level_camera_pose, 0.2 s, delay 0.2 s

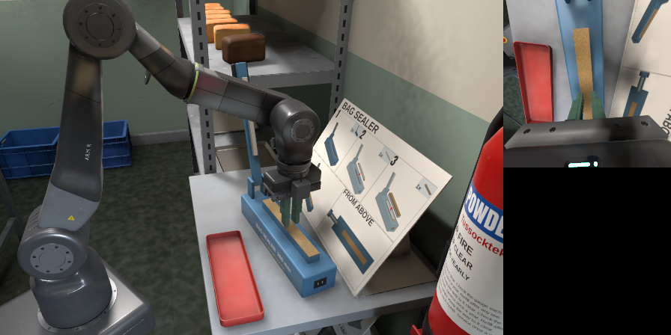R 78 505 652, 0 100 0, 91 0 41, 14. Camera 609, -1 50 87, 100 1 0
R519626413500600500591500541014

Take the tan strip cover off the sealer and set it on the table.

R519627413500600500591500541040
